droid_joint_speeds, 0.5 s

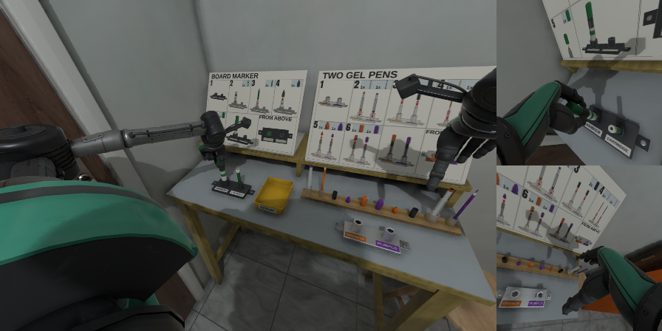R joints 105 16 -86 82 -118 83 -112, 595 33 228, 0 0 -100, 100 0 0, 96, tips 15 -12 123, 21 106 124, 4 106 125, -13 107 122, -28 104 102. L joints 68 97 -70 110 53 -78 93, 420 563 103, 2 -1 -100, -32 -95 0, 12, tips 15 -33 124, 25 -59 125, 6 -60 125, -10 -43 56, -22 -42 51. Torso joints 226. Base. Camera 128 65 492, 53 62 -58, 71 -70 -10

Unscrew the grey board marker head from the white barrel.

[0.00, 0.00, 0.00, 0.01, 0.00, 0.00, 0.01, 0.00, 0.000, 0.000, 0.000, 0.000, 0.000, 0.000, 0.000, 0.000, 0.000, 0.000, 0.000, 0.000, 0.000, 0.000, 0.000, 0.25, -0.67, -0.01, -0.78, 0.25, -1.13, 1.33, 1.00, 0.000, 0.000, 0.000, 0.000, 0.000, 0.000, 0.000, 0.000, 0.000, 0.000, 0.000, 0.000, 0.000, 0.000, 0.000, 0.002, 0.000, 0.000, 0.000]
